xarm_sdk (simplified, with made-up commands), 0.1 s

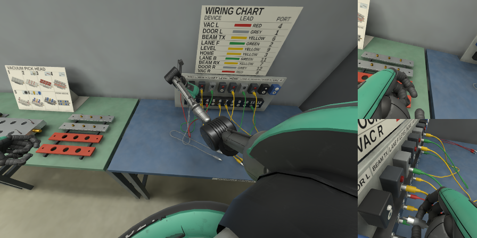R 588 -398 168, 43 -23 -87, -61 -79 -9, 2, tips 17 33 107, 19 56 108, 6 45 63, -10 43 55, -22 42 50. L 481 288 224, -22 -73 -65, -97 24 5, 11, tips 18 -28 106, 17 -65 108, 6 -43 74, -10 -40 66, -21 -39 60. Base. Head -28 45. Camera 79 -38 595, 61 -33 -72, -47 -88 1
right.set_servo_cartesian([587.9, -397.8, 168.2, -174.0, -28.8, -40.8])
right.set_gripper_position(19)
right.move_thumb(16.8, 33.4, 106.6)
right.move_index(18.6, 56.2, 108.3)
right.move_middle(6.2, 44.8, 62.7)
right.move_ring(-10.4, 43.0, 55.3)
right.move_little(-22.1, 41.8, 50.3)
left.set_servo_cartesian([481.2, 288.4, 223.8, 175.4, -49.3, -100.5])
left.set_gripper_position(101)
left.move_thumb(17.8, -28.1, 105.9)
left.move_index(17.4, -65.5, 108.2)
left.move_middle(6.4, -43.4, 73.9)
left.move_ring(-10.0, -39.9, 66.0)
left.move_little(-21.2, -39.2, 59.6)
base.move(0.0, 0.0, 0.0)
head.move(-27.9, 44.9)

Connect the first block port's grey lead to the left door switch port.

right.set_servo_cartesian([599.2, -405.4, 170.2, -173.9, -28.3, -41.2])
right.set_gripper_position(0)
right.move_thumb(17.3, 41.3, 102.1)
right.move_index(21.0, 43.2, 100.3)
right.move_middle(6.2, 44.8, 62.8)
right.move_ring(-10.6, 43.2, 54.9)
right.move_little(-21.7, 41.8, 50.4)
left.set_servo_cartesian([480.9, 288.7, 223.8, 175.4, -49.3, -100.5])
left.set_gripper_position(105)
left.move_thumb(17.7, -27.3, 106.7)
left.move_index(17.4, -65.2, 108.2)
left.move_middle(6.4, -43.0, 73.8)
left.move_ring(-10.1, -40.1, 65.4)
left.move_little(-21.0, -39.2, 59.7)
head.move(-27.7, 44.9)
